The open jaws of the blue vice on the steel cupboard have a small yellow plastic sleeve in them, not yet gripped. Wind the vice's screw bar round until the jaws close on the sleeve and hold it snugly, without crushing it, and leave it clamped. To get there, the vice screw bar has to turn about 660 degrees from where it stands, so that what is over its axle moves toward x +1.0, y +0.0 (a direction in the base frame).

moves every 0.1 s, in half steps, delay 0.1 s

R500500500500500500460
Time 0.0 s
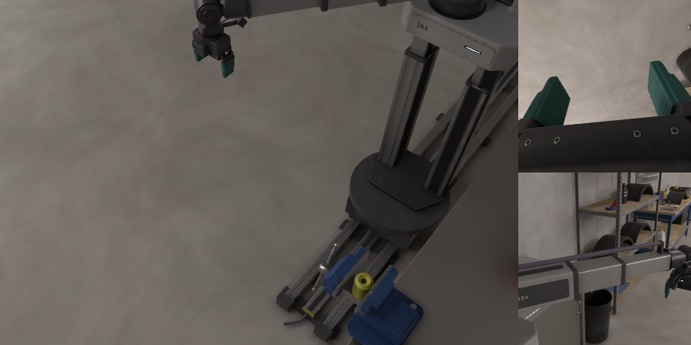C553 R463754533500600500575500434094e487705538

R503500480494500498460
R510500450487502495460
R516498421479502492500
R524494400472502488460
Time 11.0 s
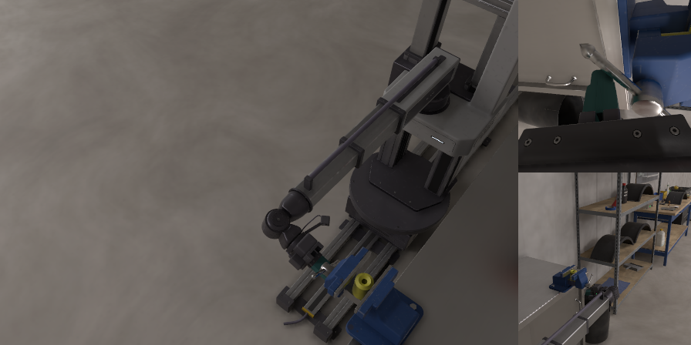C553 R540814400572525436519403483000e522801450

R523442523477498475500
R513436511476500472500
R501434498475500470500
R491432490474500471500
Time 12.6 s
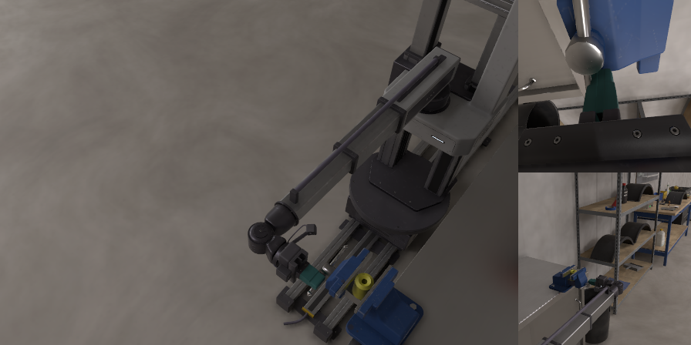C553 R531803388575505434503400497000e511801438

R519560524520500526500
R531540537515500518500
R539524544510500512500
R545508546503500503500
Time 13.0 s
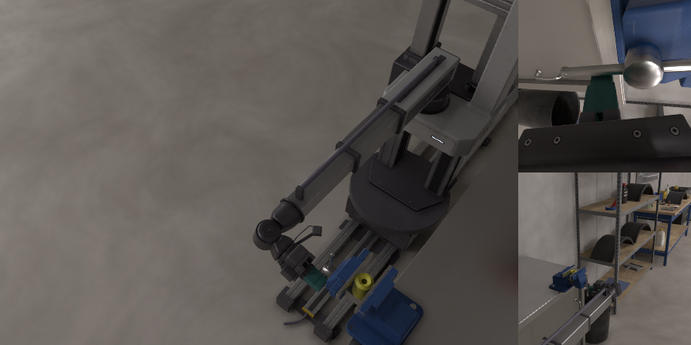C553 R534813392572525436519403483000e516801441

R545490546495500496500
R544472544489498490500
R536460536483498483500
R525452526482500479500
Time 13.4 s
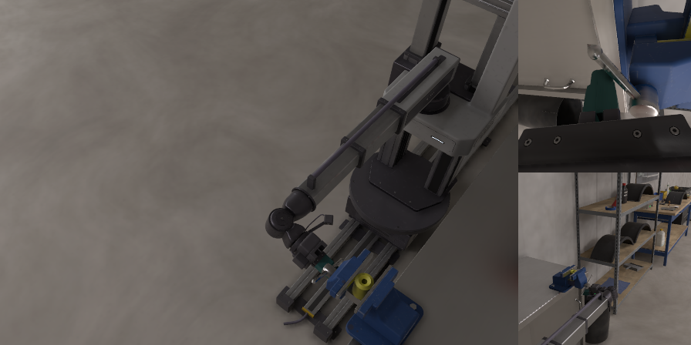C553 R542813401573523435517403484000e524801451

R515450516482500479500
R508456507483498481500
R505462504485498484500
R503468503488500487500
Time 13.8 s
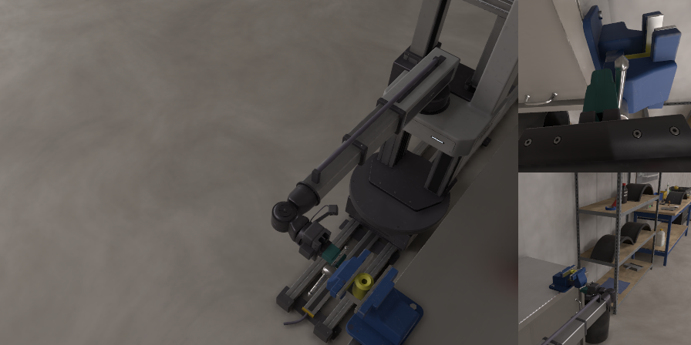C553 R546804404575505434504400496000e526801455

R502474501491500490500
R499486497
R500490500496500499500
hold
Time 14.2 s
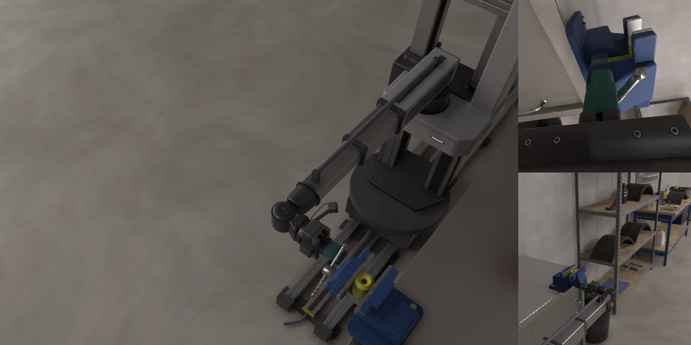C553 R546800404575497434497400501000e526801455

hold
R500490500496500499500
R500488500494500498500
hold
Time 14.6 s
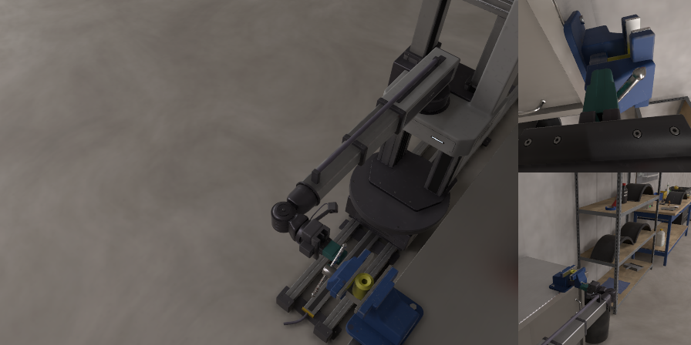C553 R546800404575496434496400501000e526801454

hold
R498496506497500501500
R494502511499500504500
R482504521501500504500
R465502532
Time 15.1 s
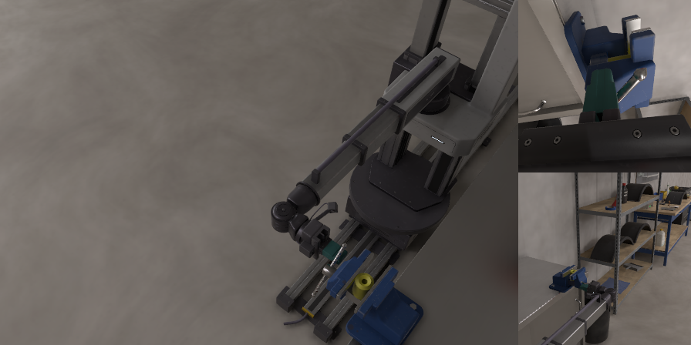C553 R546800404575498434497400501000e526801455

R440502542497502501500
R423502547499502502540
R419504541501500503540
R419502534501500503540
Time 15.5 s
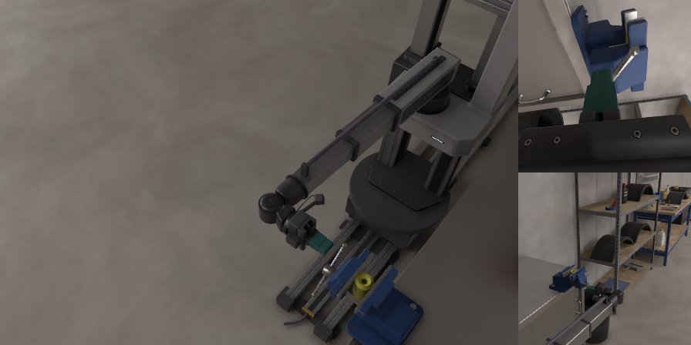C553 R535800412575499434499400501000e517801461

R431504526499500502540
R448504519500500500540
R471502511500500500540
R488502504500500500540
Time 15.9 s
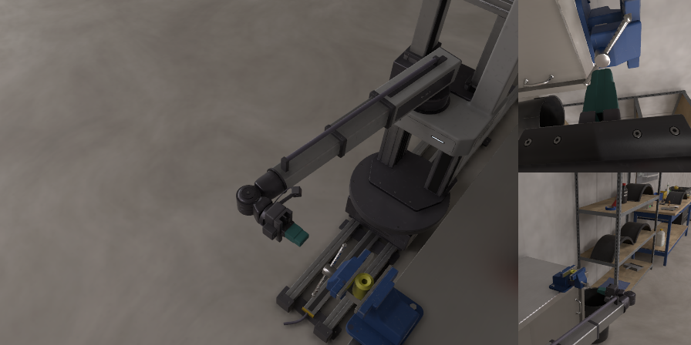C553 R521801418575500434500400500000e504801466

R499500502502500501540
R502500501502500501540
R500498500500500500540
R501498498500500500540
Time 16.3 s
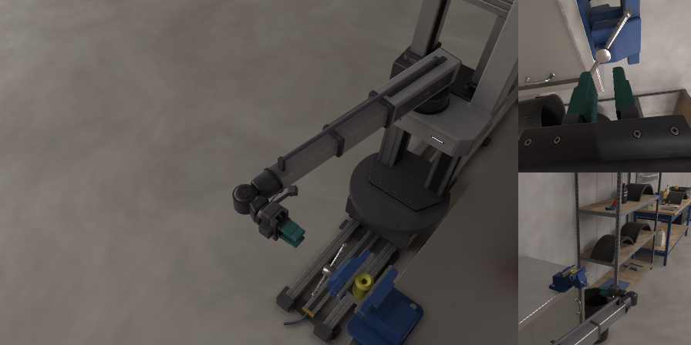C553 R520801419575500434500400500026e503801466

R500500500500500500540
R500500500500500500540
R500500500500500500540
hold
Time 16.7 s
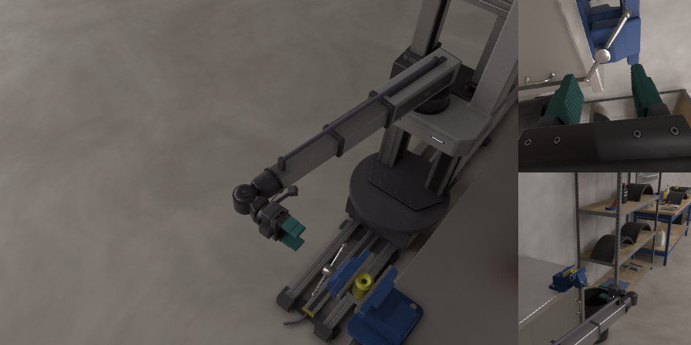C553 R520801418575499434499400500062e503801466

R500500500
hold
hold
hold
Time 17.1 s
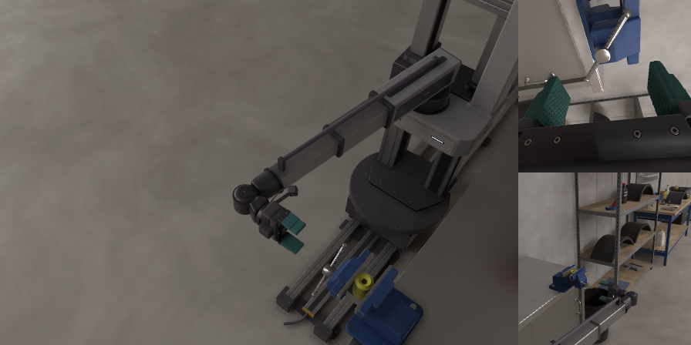C553 R520801418575499434499400500093e503801466

hold
hold
hold
hold
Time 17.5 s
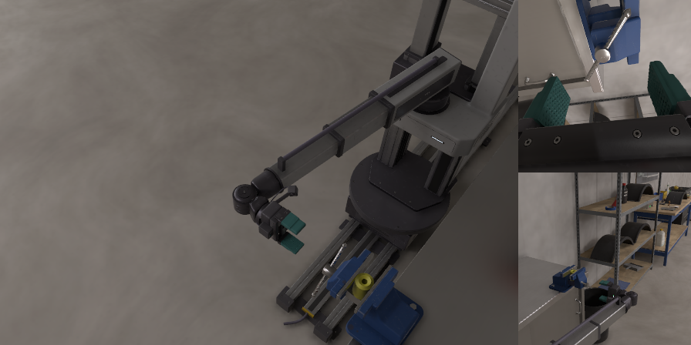C553 R520801418575499434499400500093e503801466

hold
hold
hold
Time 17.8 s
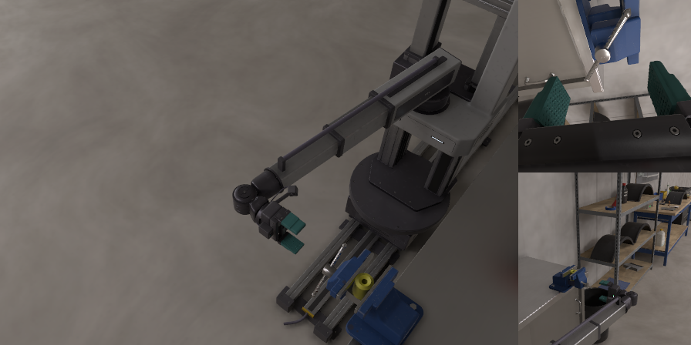C553 R520801418575499434499400500093e503801466

hold
hold
hold
hold
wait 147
done
